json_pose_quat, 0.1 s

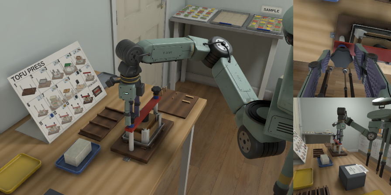R 660 58 179, 0 0 -100, 18 -98 0, 47. Base. Camera 234 796 802, 37 -76 -54, -89 -45 1
{"arm": {"position": [0.660, 0.058, 0.179], "rotation": [0.001, -0.996, -0.088, 0.001], "gripper": 0.047}, "base": [0.000, 0.000, 0.000]}

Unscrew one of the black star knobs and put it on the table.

{"arm": {"rotation": [0.001, -0.987, 0.160, 0.001]}}
